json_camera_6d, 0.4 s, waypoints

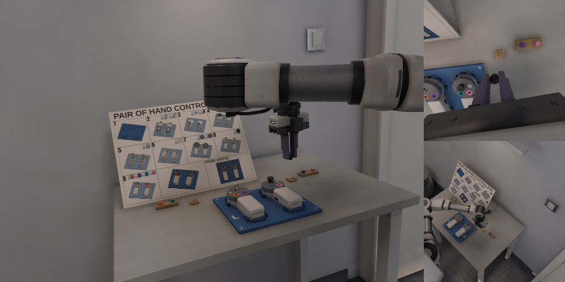R 233 39 870, 10 97 24, 90 -19 38, 17. Base. Camera 361, -9 -97 -23
{"arm": {"position": [0.233, 0.039, 0.870], "rotation": [-0.416, -0.179, 0.891, 0.904, -0.185, 0.385], "gripper": 0.017}, "base": [0.000, 0.000, 0.000]}

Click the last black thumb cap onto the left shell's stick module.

{"arm": {"position": [0.102, 0.074, 0.800], "rotation": [-0.336, -0.189, 0.923, 0.937, -0.165, 0.307], "gripper": 0.000}, "base": [0.000, 0.000, 0.000]}
